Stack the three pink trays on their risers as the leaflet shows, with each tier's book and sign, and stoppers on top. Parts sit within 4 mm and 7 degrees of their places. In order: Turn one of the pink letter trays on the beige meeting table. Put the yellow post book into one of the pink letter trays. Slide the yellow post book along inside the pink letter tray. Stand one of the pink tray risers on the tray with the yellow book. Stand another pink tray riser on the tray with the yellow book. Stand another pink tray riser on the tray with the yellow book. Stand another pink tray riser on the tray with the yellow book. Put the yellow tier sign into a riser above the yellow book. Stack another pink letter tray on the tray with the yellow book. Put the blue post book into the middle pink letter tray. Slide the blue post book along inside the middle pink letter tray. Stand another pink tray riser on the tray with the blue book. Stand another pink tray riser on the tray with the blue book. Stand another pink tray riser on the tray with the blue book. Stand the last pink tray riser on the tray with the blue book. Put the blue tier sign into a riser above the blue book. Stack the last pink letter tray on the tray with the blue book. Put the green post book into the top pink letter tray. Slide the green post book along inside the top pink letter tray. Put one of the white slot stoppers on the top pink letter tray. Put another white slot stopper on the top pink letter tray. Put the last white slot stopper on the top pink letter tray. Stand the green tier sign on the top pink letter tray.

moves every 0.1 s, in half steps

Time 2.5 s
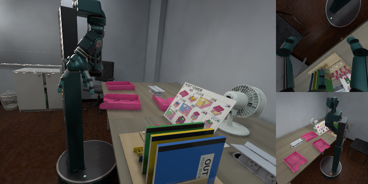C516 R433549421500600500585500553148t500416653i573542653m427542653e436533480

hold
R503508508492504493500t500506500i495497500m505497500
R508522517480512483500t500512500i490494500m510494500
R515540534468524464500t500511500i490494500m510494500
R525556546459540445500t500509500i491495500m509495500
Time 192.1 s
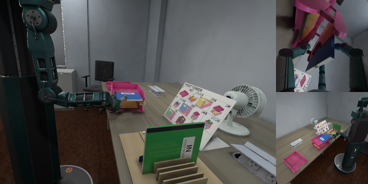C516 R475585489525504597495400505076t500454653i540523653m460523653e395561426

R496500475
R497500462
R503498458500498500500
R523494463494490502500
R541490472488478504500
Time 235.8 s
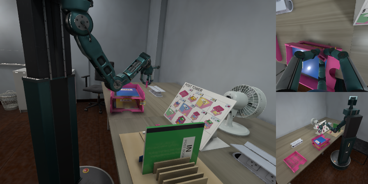C516 R523558529510593534478536409011t500486652i512507652m489507652e470547459

R464482629497468500500
R461480629499468498500
R461480629499468498500
R462480623499470498500
R466484612499474498500
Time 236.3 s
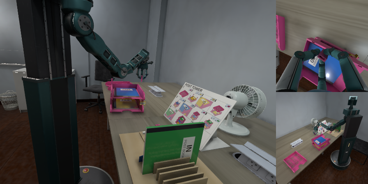C516 R512554562501595533505532406011t500486652i512507652m489507652e474530480

R472496590500480497500
R480508567502486499500
R492524536502492499500
R501530512
R502524499
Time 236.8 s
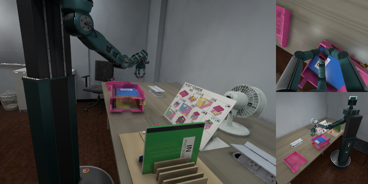C516 R508557577498595532516532407011t500486652i512507652m489507652e475519489

hold
hold
hold
hold
R502502499
R501506502498500501500
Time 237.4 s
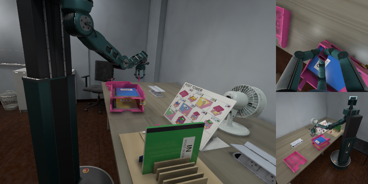C516 R508558577498595532516532407011t500486652i512507652m489507652e474520488

R501510502
R500510500
R499512498
R500510500
R500510500
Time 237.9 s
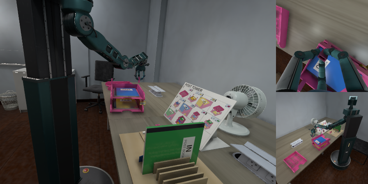C516 R508561577498595532516531406011t500486652i512507652m489507652e475519489

R500510500
R500510500
R500510500
R499510498
R499510498
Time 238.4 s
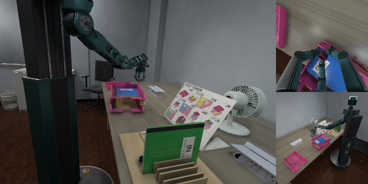C516 R508563577498595532516532406011t500486652i512507652m489507652e474520488

R500510500
R500510500
R500510500
R500510500
R500508500
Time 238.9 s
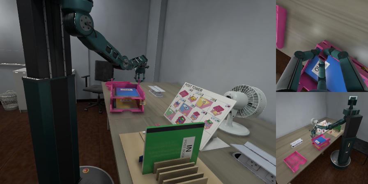C516 R508566577498595532516532406011t500486652i512507652m489507652e474520488

hold
hold
hold
Rt500488500i507504499m493504499
Rt500489498
Rt500489498i507504499m493504499
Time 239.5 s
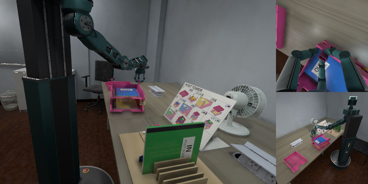C516 R508567577498595532516532406021t500478651i515509651m485509650e474520488

Rt500497500i509505500m491505500
Rt500501502i504502501m496503501
Rm498501502
Ri499499501
Rm501499501
Ri499499501
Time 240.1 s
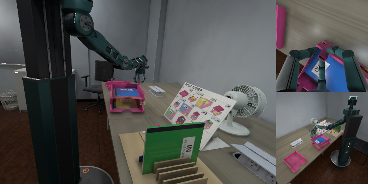C516 R508567577498595532516532406031t500476652i521512652m479512652e474520488

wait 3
R500496500
R500486500e500486500
R500470500e500470500
R500454500e500458500
R499448498e500456500
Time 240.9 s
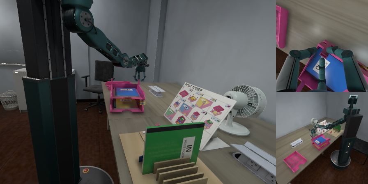C516 R508561577498595532516532406031t500476652i521512653m479512652e474515488

R499446498e500456500
R499452498e500456500
R500458500e500456500
R500458500e500456500
R500456500e500456500
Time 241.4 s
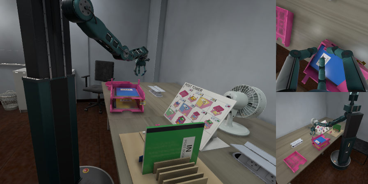C516 R508549577498595532516532406031t500476652i521512653m479512652e474504488

R500456500e500456500
R500458500e500456500
R500464500e500458500
R500478500e499464498
hold
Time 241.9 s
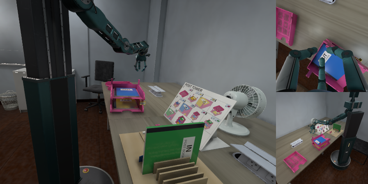C516 R508539577498595532516532406031t500476652i521512653m479512652e474493488

hold
hold
hold
hold
R504504479500504500500t500497500i502501499m498501500
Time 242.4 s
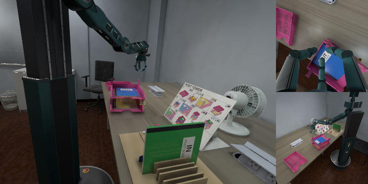C516 R508539577498595532516532406031t500476652i521512653m479512652e474493488

R510514453500510500500
R516528418500520500500i502501500
R523536393501526502500
R525542376501530502500
R526544371501532502500
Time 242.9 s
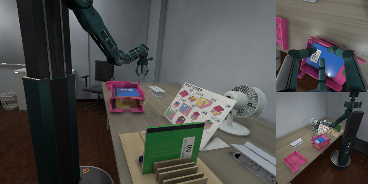C516 R513547553504594533496533406036t500473652i523513652m478513652e469512472

R526544371503534500500
R526546371503534500500
R526546371501534502500
R526546371500534500500
R527544372502532499500
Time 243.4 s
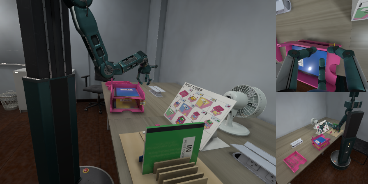C516 R520558520513594533469535412036t500473652i523513652m478513652e458527449

R524544372502532499500
R523544370503532500500
R522544372503532500500
R523542370502532499500
R522542372500532500500
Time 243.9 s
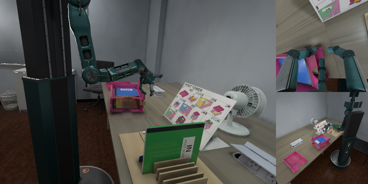C516 R526569487523593530446538425036t500473652i523513652m478513652e444533433

R522542372502532499500
R520542370502534499500
R519542371502534499500
R519542371500534500500
R519542371499536498500
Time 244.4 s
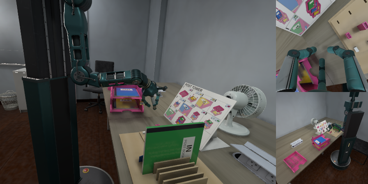C516 R531580454531592525426539445036t500473652i523513652m478513652e434534428

R519542371499536498500
R518540374499538496500
R519538381499538496500
R516538401498534497500
R515534424499526498500
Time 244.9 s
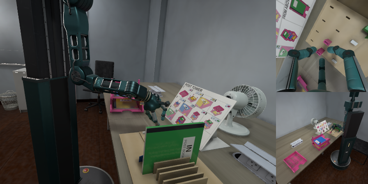C516 R535590425539591514414542471036t500473652i523513652m478513652e434534428

R516534458499516498500
R516530485
R510520500497502500500
R504508502
hold
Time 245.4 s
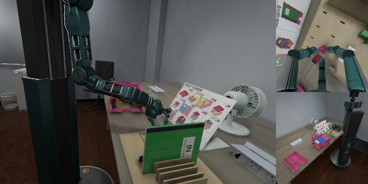C516 R538595421541591511413542475036t500473652i523513652m478513652e437534427

hold
hold
R505512504
R511524504
R514528505
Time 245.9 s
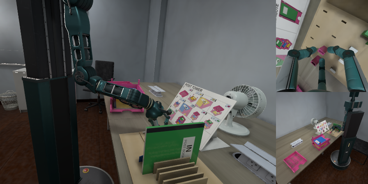C516 R539598422541591511413542474036t500473652i523513652m478513652e439534427

R511526504
R510524503500502500500
R508520501
R506512501
hold
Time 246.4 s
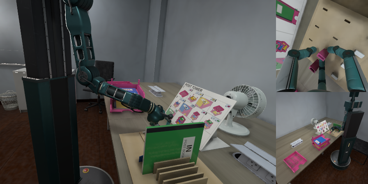C516 R541603422541591511413542475036t500473652i523513652m478513652e443533426

hold
hold
Rt500513500i492496501m508496501
Ri489494498m511494498
Rt500510500i488493497m512493497
Ri487492495m513492495
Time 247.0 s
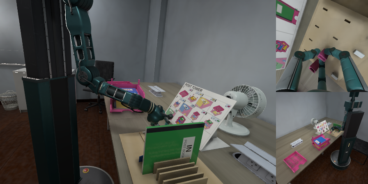C516 R541603422541591511413542475013t500485652i513507651m487507651e443533426

Ri488493495m512493495
Ri487492494m513493494
Rt500502500i487492493
Rm513493493
Rt500503499
Rt500504499
Rt500504498
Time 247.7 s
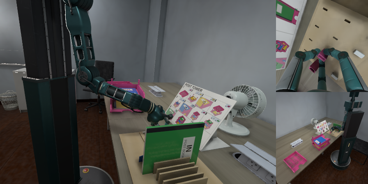C516 R541603422541591511413542475011t500486653i512507652m488507652e443533426

hold
R500498500
R500488500
R500476500
R500460500
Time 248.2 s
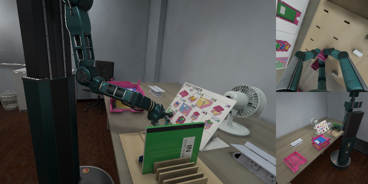C516 R541600422541591511413542475011t500486653i512507652m488507652e442533426

R500450500
R500448500
R500454500
R500470500
hold
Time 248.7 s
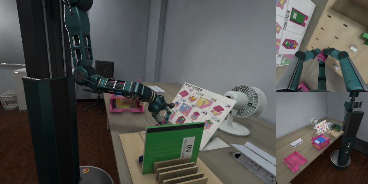C516 R541589422541591511413542475011t500486653i512507652m488507652e439534427

hold
hold
R488488514500494500500
R471476529498488501500
R451464551497478502500
R436456568495472504500
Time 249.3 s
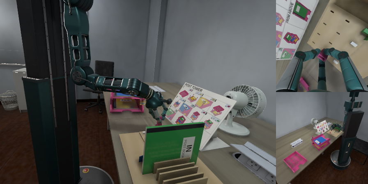C516 R536585428539591513415541468011t500486653i512507652m488507652e434534428

R424452582494466505500
R420454587492462503500
R420456590492460503500
R418456591495458504500
R416458592496454505500
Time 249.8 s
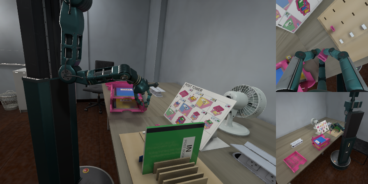C516 R516573450531593518429536439010t500486653i512507652m488507652e419533428

R414460592499452506500
R415464590499450506500
R414466592501450504500
R414468592501448504500
R412468593504448505500
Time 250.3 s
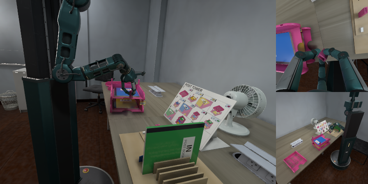C516 R493564473518595527460532414010t500486653i512507652m488507652e415532422

R412470593504448505500
R412470593504448505500
R411470591505450504500
R412468590505454504500
R417472586505460504500
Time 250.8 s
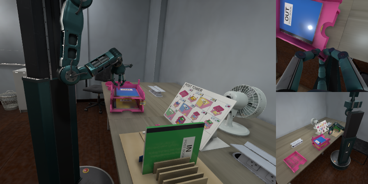C516 R470556496503594533498533406010t500486653i512507652m488507652e423533420

R423476580502466503500
R437490567502474503500
R455506551501482502500
R478522527
R492528509
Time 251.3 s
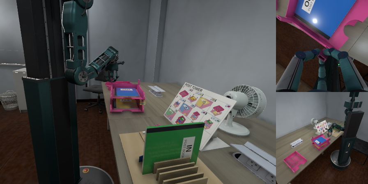C516 R456555511495594533517534407010t500486653i512507652m488507652e430534424

R500520500
hold
hold
hold
hold
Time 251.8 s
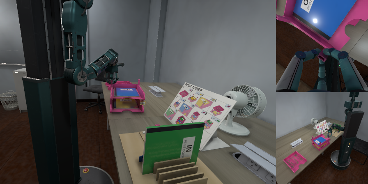C516 R456558511495594534517534408010t500486653i512507652m488507652e429534423

R498502501
R500506503497500500500
R500510503
R501510502
R500510500
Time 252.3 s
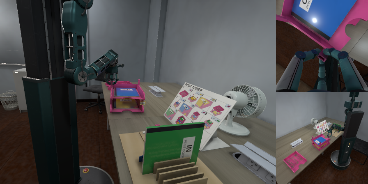C516 R456560511495594533517533407010t500486653i512507652m488507652e429534424

R500510500
R500510500
R500510500
R500508500
R500508500
